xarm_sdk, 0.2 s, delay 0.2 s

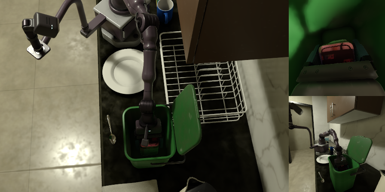R 494 -407 99, 35 -36 -87, -71 -70 0, 81. Camera 763 -743 1438, -28 32 -90, 76 65 -1
arm.set_servo_cartesian([493.9, -406.8, 99.1, -179.8, -30.0, -45.7])
arm.set_gripper_position(735)

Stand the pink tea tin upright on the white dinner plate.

arm.set_servo_cartesian([492.8, -405.6, 127.7, -179.8, -30.0, -45.6])
arm.set_gripper_position(645)
